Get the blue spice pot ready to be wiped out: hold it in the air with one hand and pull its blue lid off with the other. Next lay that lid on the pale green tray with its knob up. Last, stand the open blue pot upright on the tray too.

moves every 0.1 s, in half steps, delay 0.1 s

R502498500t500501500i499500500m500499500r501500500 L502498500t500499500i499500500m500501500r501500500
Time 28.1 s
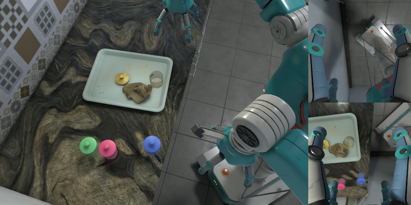C563 R512638390500600500548500412126t500427623i572500623m500572623r428500623e556608443 L539639285500600500452500588126t500573623i573500623m500427623r427500623e588600235

R502512500498500504500t500509500i491500500m500491500r509500500 L506510506504498498500t500491500i491500500m500509500r509500500
R502532500493498512500t500512500i488500500m500488500r512500500 L511530513508492494500t500488500i488500500m500512500r512500500
R500556494489498520500t500511500i489500500m500489500r511500500e493602524 L519548523515488489500t500489500i489500500m500511500r511500500
R499576482487498525500t500508499i490500499m500490499r510500499 L523556531521486485500t500492500i489500500m500511500r511500500
R494580460489496526500t500506500i490500500m500490500r510500500 L526556537525482483500t500494500i489500500m500511500r511500500
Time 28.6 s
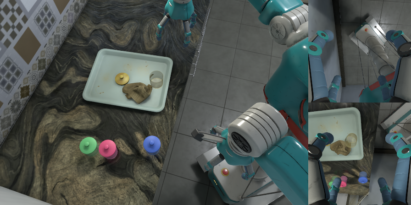C563 R512647388490599495549500413106t500440623i560500624m500560624r440500624e554621446 L541647288506599508447497585107t500560623i560500623m500440623r440500623e587605233

R487576437491492520500t500505500i489500500m500489500r511500500 L526552541527480481500t500495500i489500500m500511500r511500500
R483560429493492512500t500505500i488500500m500488500r512500500 L522542539525482483500t500495500i489500500m500511500r511500500
R483542433496494508500t500507500i489500500m500489500r511500500e465488474 L519532533521486487500t500494500i496500500m500504500r504500500
R485530439498496504500t500508500i489500500m500489500r511500500e448520462 L515524529519488489500t500492500i496500500m500504500r504500500
R483526433500496500500t500508500i488500500m500488500r512500500e432548449 L515522531519486487500t500491500i497500500m500503500r503500500e498520494
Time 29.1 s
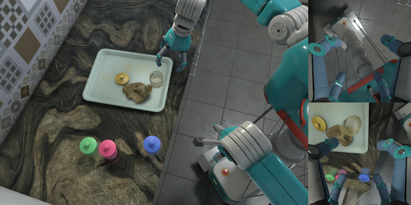C563 R508664372477596488553502415081t500449623i544500623m500544623r456500623e551627445 L547659298517594530433488574085t500551624i547500624m500453624r453500624e586618229

R479524423502496498500t500508500i488500500m500488500r512500500e423560431 L513522533521484485500t500494500i485500498m500515498r515500498e498540492
R478522411502494496500t500509500i488500500m500488500r512500500 L513524533523484485500t500500499i498500500m500502500r502500500
R476520403504492494500t500512500i487500500m500487500r513500500 L512526537525482483500t500499500i501500500m500499500r499500500
R473514397506492492500t500512500i494500500m500494500r506500500e429524393 L510522540527482483500
R473512395506494490500t500512500i494500500m500494500r506500500e439502393 L508522540527482481500
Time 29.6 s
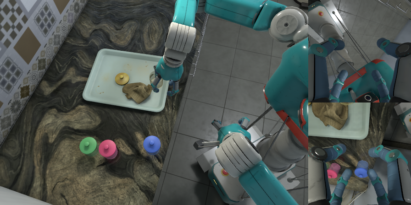C563 R500671347482598490559503419046t500466623i526500624m500526624r474500624e527642419 L551666310524580554420485558074t500544623i543500623m500457623r457500623e586632227

R473510397509494488500i497500499m500497499r503500499e447484390 L506520536527480481500
R473510397509492486500t500511496i481500492m500481492r519500492e457486388 L502520534527480481500
R474510399507492486500t500505500i499500500m500499500r501500500e467488386 L501522532525482483500
R478510409507494488500t500509497i489500496m500489496r511500496e478484399 L499522528523482485500
R479512421507494488500t500497502i507500503m500507503r493500503e486486403 L497524522521484487500
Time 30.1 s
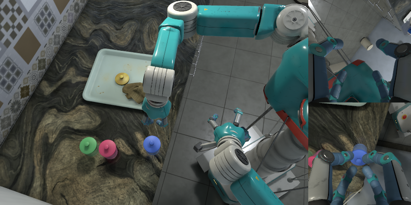C563 R494674322494600497563501423025t500478622i517500621m500517621r483500621e517639395 L551672318525563574410487541074t500544624i543500623m500457623r457500623e587643227

R483518439504492490500t500498501i506500502m500506502r494500502 L497524516517488489500
R490522458502494494500 L497522512512490491500
R495514480502496498500 L500512508508494494500
hold
hold
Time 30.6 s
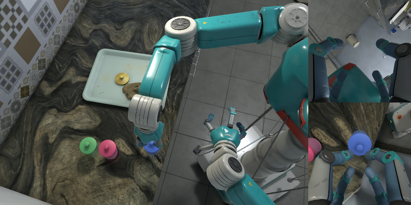C563 R490678310500600501567500426032t500477623i522500623m500522623r478500623e516638377 L550677322523551583406491531074t500544624i543500623m500457623r457500623e590654227

hold
hold
hold
R502494502 L502496500
hold
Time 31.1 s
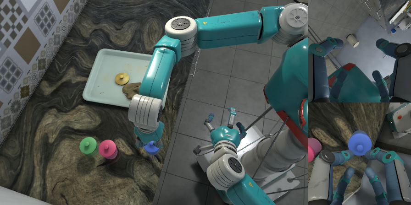C563 R490678310500600500567500426032t500477623i522500623m500522623r478500623e516638377 L550677321523551583406491532074t500544624i543500623m500457623r457500623e590654227

hold
L502496502
hold
hold
R502508500
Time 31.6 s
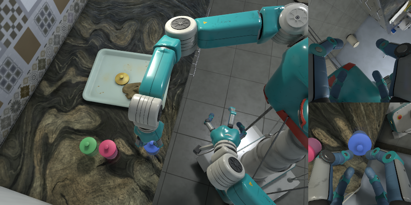C563 R490678310500600500567500426032t500477623i522500623m500522623r478500623e515638377 L550676322523551583406491532074t500544624i543500623m500457623r457500623e590654227

R504524500
R504540500 L502498500
R504546500
R502548500
R502542500498500500500
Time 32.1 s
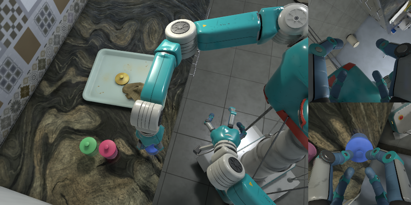C563 R490687310500600501567500426032t500477623i522500623m500522623r478500623e516642377 L550676321523551583406491532074t500544624i543500623m500457623r457500623e590654227

R502532502
R502522502
R502512502
R502504500
hold
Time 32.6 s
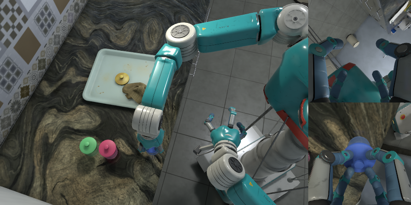C563 R490694310500600500567500426032t500477623i523500623m500522623r478500623e517646378 L550676321523551583406491532074t500544624i543500623m500457623r457500623e590654227

hold
Rt500506500i495500500m500494500r505500500
Rt500512500i489500500m500488500r511500500
Rt500512500i488500500r512500500
Rt500510496i485500494m500487494r514500494
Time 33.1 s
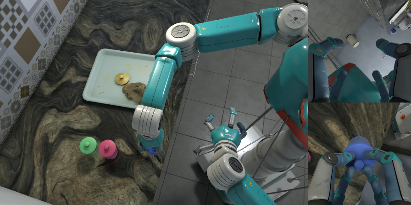C563 R490694310500600500567500426021t500482624i520500624m500516624r482500624e517646378 L550676322523551583406491532074t500544624i543500623m500457623r457500623e590654227

Rt500524484i465500476m500469477r532500477
Rt500532474i457500460m500461461r540500461
R502496500t500532474i461500464m500461460r539500462 L500498500
R502478500i462500463m500461459 L492498496506496496500
R502454500498500498500r538500461 L484496491512490495500
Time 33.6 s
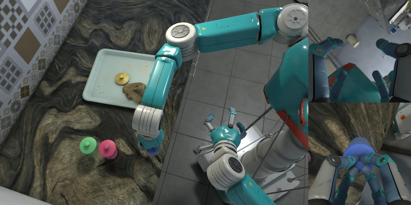C563 R490694310500600500567500426008t500489621i511500621m500510621r490500621e517646378 L550676321523551583405491531074t500544624i543500623m500457623r457500623e590654227

R500434500494500496500 L477496487516484491500
R500430502486500493500 L473494485519482489500
R498440504477500487500 L467494483521480487500
R496450504471498483500 L465492480523480487500
R496460502469498481500 L463490478525480487500
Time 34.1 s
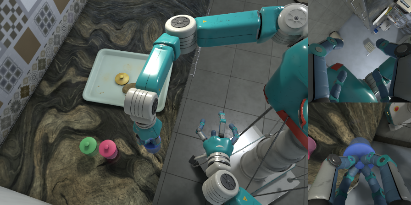C563 R490679310508599487567485427008t500489621i511500621m500510621r490500621e516641381 L542675317513534593401497515074t500544624i543500623m500457623r457500623e593660226

R496466502469500481500 L463488476525480487500
R494470502469500483500 L461488474523480487500
R494472502469498483500 L461488472523478487500
R494474502469498483500i462500464m499461459 L459488470523478485500
R494476502467498481500 L459488468525480485500
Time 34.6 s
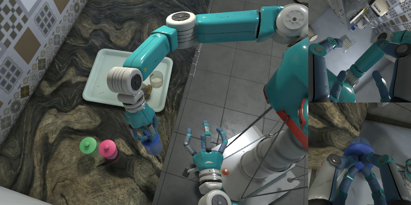C563 R489671309524588460563454437008t500489621i511500621m500510621r490500621e517643387 L531673311497512599400508496074t500544624i543500623m500457623r457500623e597668226

R494478502467498481500 L457488468525480487500
R494480502469500483500 L455488466523480487500
R494480500469500483500 L456486464523480487500
R494478500469498483500 L456486464523478487500
R494480500469498483500 L456488464523478487500
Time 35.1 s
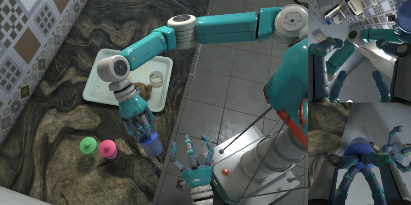C563 R487665309538567437554428456008t500489621i511500621m500510621r490500621e518648391 L518669301479492597405523481074t500544624i543500623m500457623r457500623e599672228

R494478500469498481500 L456488462525480487500
R494478500471498483500i462500465m499461458 L454486462525480487500
R496478500475498485500 L453486466523480487500
R496478500479500487500 L457486470521480487500
R496480500480500489500t499531473m499461458 L463484476519482489500
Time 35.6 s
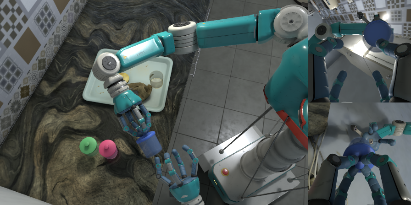C563 R485658308549540422541411480008t500489621i511500621m500510621r490500621e519654388 L504666290458475587414541470074t500544624i543500623m500457623r457500623e598674233

R498482500484500491500m499461458 L467482481516486491500
R498484500488500493500t499531474m499461458 L470482495512488493500
Rt499531474i463500466m499461458 L471482519
Rt499531474m498461458 L474482537502498498500
Rt499531474m498461458 L476480541
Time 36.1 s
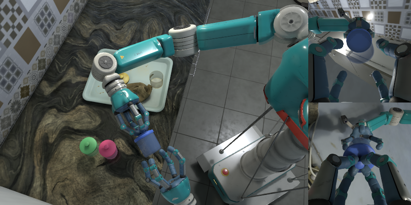C563 R485655308551531419536408488008t500489621i511500621m500510621r490500621e519655387 L496662290449470581419549467074t500544624i543500623m500457623r457500623e595673237

Rt499531474m498461458 L480484535
Rt499531474m498461458 L487488525
Rm498461457 L493492516
Rm498461457 L498494508
Rt499531473m498461457
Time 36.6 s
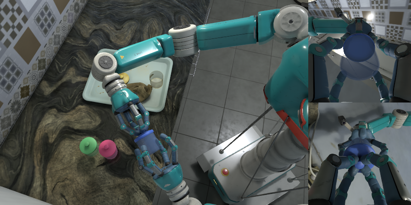C563 R485656308551531419536408488008t500489621i511500621m500510621r490500621e519655387 L491660297449470580419549467074t500544624i543500623m500457623r457500623e590667245

Rt499531473m498461457
Rt499531473i463500467m498461457
Rt499531473m498461457 Lt500494500i494500500m500506500r506500500
Rt499531473m498461457 Lt500488500i488500500m500512500r512500500
Rt499531473m498461457 Lt500488500i488500500m500512500r512500500
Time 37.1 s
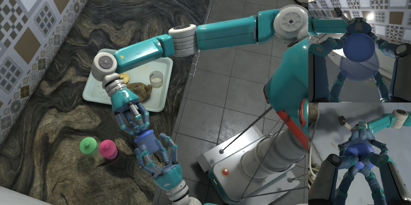C563 R485656308551531419536408488008t500489621i511500621m500510621r490500621e519655387 L491659297449470580419549467069t500541624i541500623m500459623r459500623e590666246

Rt499531473m498461457 Lt500497499i496500499m500504499r504500499
Rt499531473m498461456 Lt500483494i475500491m500522492r522500492
Rt499531473m498460457 Lt500470486i458500478m500537479r537500479
R500498504500500500500t499531473i463500468m498461457 Lt500464480i452500468m500541471r541500471
R498496508t499531473m498460457 Li452500469m500534477r534500478
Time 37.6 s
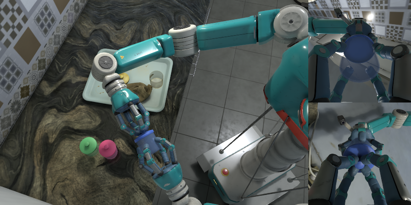C563 R485655308551530419536408488008t500489621i511500621m500510621r490500621e519655387 L491659297449470580419549467046t500535623i536500623m500476620r476500620e590666246

R493492514t499531473m498460456 Lm500533478r532500479
R491490518t499531473m498460456
R489490520t499531473m498460456r538500460
R489490522t499531473m498460456
R489488522t499531473i464500468m498460456
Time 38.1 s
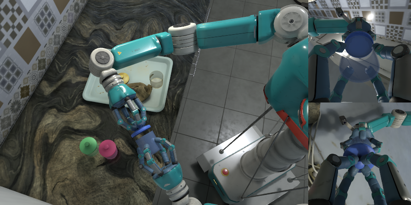C563 R482654312551530419536408488008t500489621i511500621m500510621r490500621e519653387 L491659297449470580419549467045t500534622i536500622m500476619r477500619e590666246

R489488522t499531473m498461456
R491490520t499531473m498461456 Li452501469m501533479r532501480
R495492512t499531473i464500469m498460456 Li452501469m502533479r532501480
Rt499531473m498460456 Li452501469m502533479r532501480
Rt499531473m498460456r539500460 Li452501469m502533479r532501480
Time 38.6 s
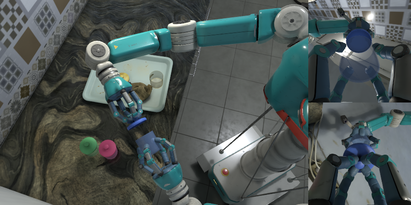C563 R480652316551530419536408488008t500489621i511500621m500510621r490500621e518650388 L491659297449470580419549467045t500534622i536500622m500476619r477500619e590666246

Rt499531473m498460456 Li452501469m502533479r532502480
R500498504502500500500t499531473m498460456 Lt500468484i455502473m502530482r529502483
R497498512508500504500t499531473m498460456 Lt500471487i459502478m503526486r525502487
R497500524516500511500t499531473m498460456 Lt500474489i462502481m503523489r522502490
R498504544521498515500t499531473i464500470m498460456 Lt500475490i464502483m503521490r520503491
R497512562527498517500t499531473m498460456 Lt500476491i465503484m504520491r519503492
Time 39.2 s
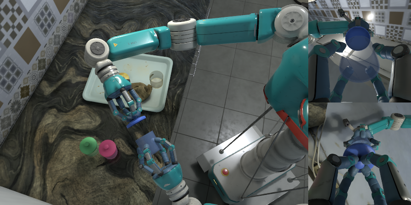C563 R479653318550537421539410483008t500489621i511500621m500510621r490500621e518648389 L491659297449470580419549467046t500534622i536500622m500476620r476500620e590666246

R497518576529500519500t499531473m498460456 Lt500477491i466503485m504519491r518503492
R496524584531500519500t499531472m498460455e510490550 Li467503486m504518492r517503493
R498530592531500519500t499531472m498460455 Lt500478492i468503486m504517493r516503493
R498532592531500519500t499531472m498460455r539500459 Li468503486m504517493r516503493
R500536596531498519500t499531472m497460455 Li468503486m504517493r516503494
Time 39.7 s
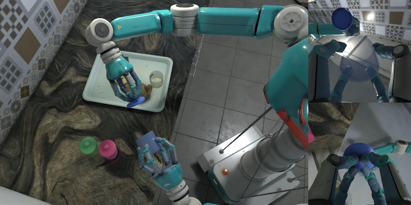C563 R478660339541564435553425460008t500489621i511500621m500510621r490500621e520645402 L491659297449470580419549467046t500535622i536500623m500475620r476500620e590666246

R500538594531498519500t499531472m497460455 Lt500479492i468503486m504517493r515503494
R500542594529500519500t499531472m497461455 Li468503486m504516493r515503494
R500544594529500519500t499531472m497460455 Li468503486m504516493r515504494
R502546592531500519500t499531473i465500471m497460455 Lt500478492i467503486m505516493r515504494
R502550588531500519500t499531472m497460455 Li467503485m505516493r515504494
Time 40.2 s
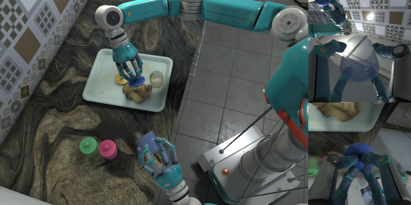C563 R477672364528586456565450442008t500489621i511500621m500510621r490500621e527641418 L491659297449470580419549467046t500535622i536500623m500475620r475500620e590666246

R502554586531498519500t499531472m497460455 Li468504486m505516493r515504494
R500556582529500519500t499531472m497460455 Lt500479492i468504486m505516493r515504494
R501560574529500519500t499531472m497460455 Li468504486m505516493r514504494
R503562566529500517500t499531473m497460455 Li468504486m505516493r514504494
R504562550525500517500t499531473i465500472m497460455 Lt500478492i467504485m505516493r514504494
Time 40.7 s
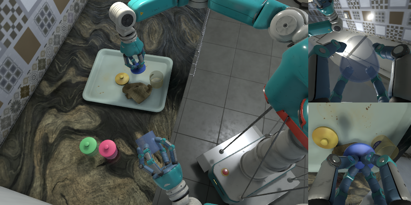C563 R476688387511598483571480432007t500489621i511500621m500510621r490500621e535639430 L491659297449470580419549467046t500535622i536500623m500475620r475500620e590666246

R502558534521500515500t499531473m497460455 Li466504485m505516493r515504494
R503552518516500509500t499531472m497460455 Li467504485m505516493r515504494
R502544506508500506500t499531472m497460455 Li468504486m505516493r514504494
R502534500t499531472m497460455 Lt500479492i468504486m505516493r514504494
R502524500t498531472m497460454 Li468504486m506515493r514505494
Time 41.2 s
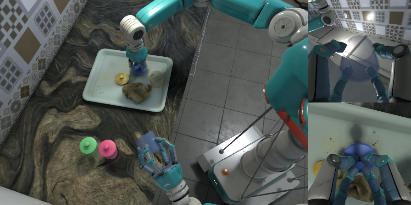C563 R476703396500600499572499430007t500489621i511500621m500510621r490500621e538642433 L491659297449470580419549467046t500535622i535500622m500475620r475500620e590666246

R502510500502500500500t498531472m497460454 Lt500478492i467504485m506515493r514505494
Rt498531473i466500473m497460454 Lt500477491i466504484m506516493r514505494
Rt498531473m497460454r539500460 Li466504484m506516493r514505494
Rt498531472m497460453 L502498502i467504485m506516493r515505494
Rt498531472m497460453 Lt500478492i468504486m506516493r515505494
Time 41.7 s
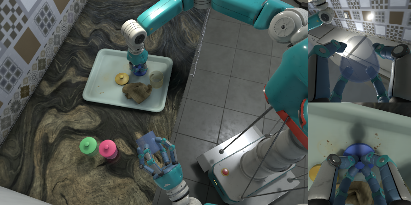C563 R476706396500600501572501430007t500489621i511500621m500510621r490500621e538643433 L491659297449470580419549467046t500535622i535500622m500475620r475500620e590666246

Rt498531472m497460453 Li467505486m506516493r515505494
Rt498531473m497460454r538500461 Li467505485m506516493r514505494
Rt498531473i466500474m497460454 Li467505485m506516493r514505494
Rt498531472m497460453r539500460 L498496502i467505485m506516493r514505494
Rt498531472m497460453r539500459 Li467505485m506516493r514505494
Rt498531472m497460453r539500460 Li467505485m506515493r514505494
Rt498531472m497460453r538500460 Lt500477491i467505485m506515493r514505494
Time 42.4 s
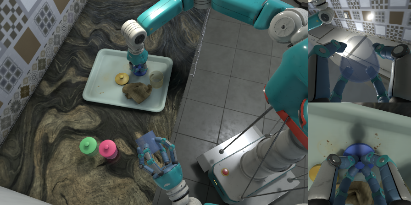C563 R476706396500600501572501430007t500489621i511500621m500510621r490500621e538643433 L491659297449470580419549467046t500535622i535500622m500475620r475500620e590666246

Rt498531472m497460452 Li467505485m507515493r514505494
Rt498529476i469500478m499461458r536500465 Li467505484m507516493r514506494
R502502502t499515491i484500492m498478485r520500487 Li467505484m507516493r514506494
R502500502t500499500i500500501m500500501r500500501 Li467505484m507516493r514506494
R502498502498500500500t500498500i501500500m500501500r499500500 Li467505485m507516493r514506494
R502494502t500498500i502500500m500502500r498500500 Li467505485m507516493r514506494
R500476500496500498500t500497499i503500499m500503499r497500499 Li467505485m507516493r514506494
R500454498494500496500t500490500i511500500m500512500r489500500 Li467505485m507516493r514506494
R501436484486500491500t500481501i521500501m500521501r478500501 Li467505485m507516494r514506495
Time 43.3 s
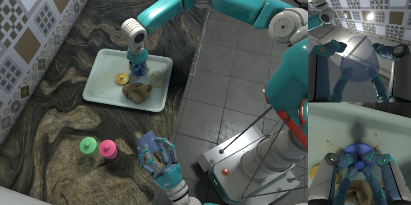C563 R476703396501600499572499431016t500484622i515500622m500513621r486500621e538641433 L491659298449470580419549467046t500535622i535500622m500475620r475500620e590666246

R502430464477500485500t500475501i526500501m500527501r473500501 Li466506485m507516494r514506495
R501428442469500481500t500481501i521500501m500522501r478500501 Li467506485m507516494r514506495
R501430426467500479500t500489500 Li467506485m507516493r514506494
R502432414467500479500 Li467506485m507515493r514506494
R504436408469500481500t500498500 Li467506485m507515493r514506494
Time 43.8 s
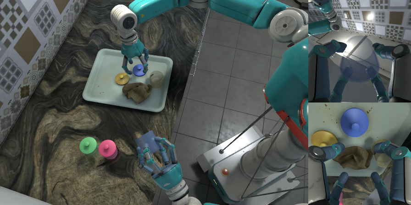C563 R476687384514597478570475433069t500458623i541500623m500541623r459500623e534640429 L491659298449470580419549467047t500535622i535500622m500475620r475500620e590666246

R506442408469500481500 Li467506485m508515494r514506495
R506444406469500481500i501500500 Li467506485m508515494r514507495
R504448402469500481500 Li467506485m508515494r513507495
R504450400469502481500e473518441 Li467506485m508515494r513507494
R506452402469502481500e477520441 Li467506485m508515494r513507495
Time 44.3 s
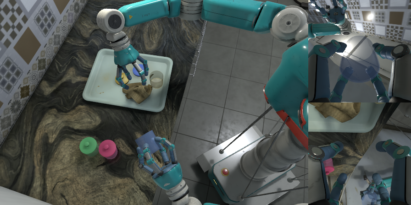C563 R478670355532580450562442447073t500456623i543500623m500543623r457500623e524643412 L491659298449470580419549467047t500535622i535500622m500475620r475500620e590666246

R508456402469500481500 Li467506485m508515494r513507495
R508458400469500481500 Lt501476491i466506484m508515494r514507495
R510460398469500481500 Li466506484m508515494r513507495
R512464402467500481500 Lt501477491i467506485m508515494r513507495
R512468404467502481500 Li467506485m508515494r513507495
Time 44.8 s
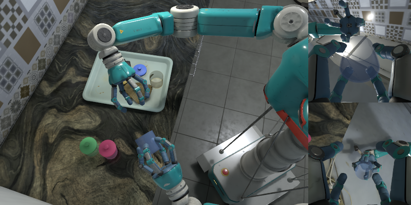C563 R480658328545556430549419467073t500456623i543500623m500543623r457500623e519648396 L491659297449470580419549467047t500535622i535500622m500475620r475500620e590666246

R514478419469502481500 Lt501477491i467506485m508514494r513507495
R517488435473500483500 Li466506484m508514494r513507495
R522502447481500487500 Li466507484m508514494r513507495
R528510451 Li467507484m508514494r513507495
R528512459 Li467507485m508514494r513507495
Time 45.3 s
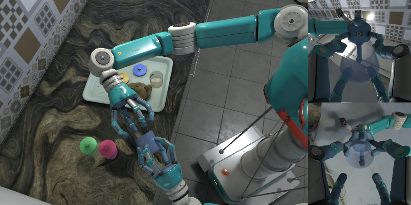C563 R484655309551531420537408487073t500456623i543500623m500543623r457500623e519653387 L491659298449470580419549467047t500535622i535500622m500475620r475500620e590666246

R523510469 Li467507484m509514494r513508495
R515504483 Lt501476491i466507484m509514494r513508495
Lt501476491i466507484m509514494r513508495
R504498500 Lt501477491i467507485m509514494r512508495
Li467507485m509514494r512508495
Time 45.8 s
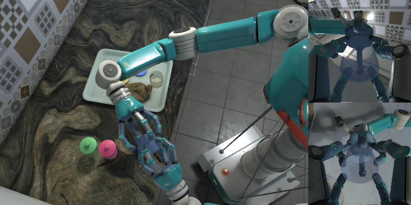C563 R488657302551531420536408488073t500456623i543500623m500543623r457500623e520657385 L491659297449470580419549467047t500535622i535500622m500475620r475500620e590666246

Rt500502500i498500500m500498500r502500500 Lt501477491i467507485m509514494r512508495
Rt500510500i490500500m500490500r510500500 Lt501476491i466507484m509514494r512508495
Rt500506499i491500499m500491499r509500499 Lt501476491i466507484m509514494r512508495
Rt500501500i499500500m500499500r501500500 Lt501477491i467507484m509514494r512508495
Rt500505500i495500500m500495500r505500500 Li467507485m509513495r512508496
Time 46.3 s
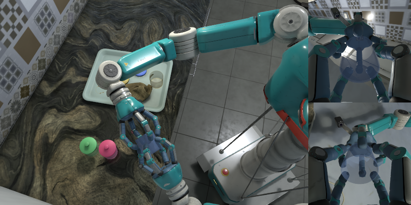C563 R488658302551531420536408488060t500463623i536500623m500536623r464500623e520657386 L491659298449470580419549467047t500535622i535500622m500475620r475500620e590666246

Rt500504501 Lt501477491i467507484m509513494r512508495
Rt500505500 Lt501476491i466507484m509513495r512508496
Rt500510497i486500496m500486496r514500496 Li466507484m509514494r512508495
Rt500521491i470500487m500469487r531500487 Lt501477491i467507485m509513495r512508496
Li467508485m509513495r512508496
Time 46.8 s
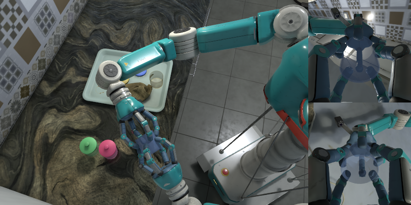C563 R488657302551531420536408488050t500469622i531500622m500532623r468500623e520657386 L491659298449470580419549467047t500535622i535500622m500475620r475500620e590666246

Rt500511496i482500493m500481493r519500493 Lt501477491i467508485m510513495r511509496
Rt500506499i489500497m500488497r512500497 Lt501476491i466508484m510513495r512509496
Rt500505499i490500497r511500497 Lt501476491i466508484m510513495r512509496
Rm500489497 Lt501479492i468504486m506512495r511505496
R500498502i490500497r511500497 Lt500490497i485503496m503505498r505503498
R500496504i491500497m500489497 Lt500501500i500500501m500499500r499500500
R493492514t500505498 Lt500502500i501500500m500498500r498500500
R485486527r510500497 Lt500502500i502500500m500497500r497500500
R474482543i490500497r511500497 Lt500503500i503500499m500496500r496500500
